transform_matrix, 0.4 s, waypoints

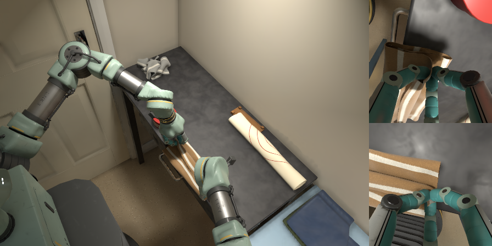R 551 -100 874, 22 14 -96, -29 -94 -21, 0, tips 0 -8 145, 7 3 145, -8 4 145. L 561 117 874, 22 -13 -97, 64 76 5, 0, tips 0 9 145, 8 -5 145, -5 -1 144. Base. Camera 256 -357 1732, 34 50 -80, 84 -55 2
right matrix: 0.932 -0.286 0.221 0.551 -0.322 -0.936 0.145 -0.100 0.166 -0.206 -0.964 0.874; gripper: 0.000; thumb: 0.000 -0.008 0.145; index: 0.007 0.003 0.145; middle: -0.008 0.004 0.145
left matrix: -0.732 0.645 0.220 0.561 0.634 0.763 -0.127 0.117 -0.250 0.046 -0.967 0.874; gripper: 0.000; thumb: 0.000 0.009 0.145; index: 0.008 -0.005 0.145; middle: -0.005 -0.001 0.144
base: 0.000 0.000 0.000

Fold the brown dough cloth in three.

right matrix: 0.929 -0.300 0.217 0.554 -0.332 -0.934 0.135 -0.100 0.162 -0.197 -0.967 0.868; thumb: 0.000 0.004 0.138; index: -0.009 -0.005 0.134; middle: 0.009 -0.005 0.134
left matrix: -0.744 0.632 0.219 0.566 0.622 0.774 -0.120 0.119 -0.245 0.047 -0.968 0.866; thumb: 0.000 -0.003 0.138; index: -0.009 0.004 0.134; middle: 0.010 0.006 0.133
